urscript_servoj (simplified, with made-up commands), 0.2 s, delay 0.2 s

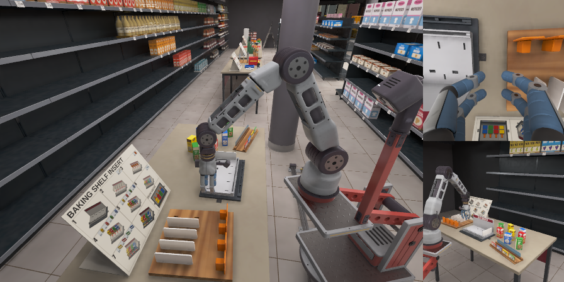R joints 4 23 111 0 46 -78, 794 -33 116, 0 0 -100, 28 96 0, 28, tips 19 -22 147, 18 22 146, -18 22 146, -18 -22 147. Torso joints 368. Base. Camera 880 684 747, -13 -86 -49, -99 16 -4
servoj([0.0673, 0.4034, 1.9450, 0.0052, 0.7974, -1.3549])
rq_move(199)
set_thumb([0.019, -0.022, 0.147])
set_index([0.018, 0.022, 0.146])
set_middle([-0.018, 0.022, 0.146])
set_ring([-0.018, -0.022, 0.147])
set_torso([0.368])
set_base([0.000, 0.000, 0.0000])

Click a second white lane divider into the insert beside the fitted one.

servoj([-0.0718, 0.5286, 1.7505, 0.0057, 0.8662, -1.2246])
set_index([0.018, 0.023, 0.147])
set_base([0.000, 0.000, -0.0004])
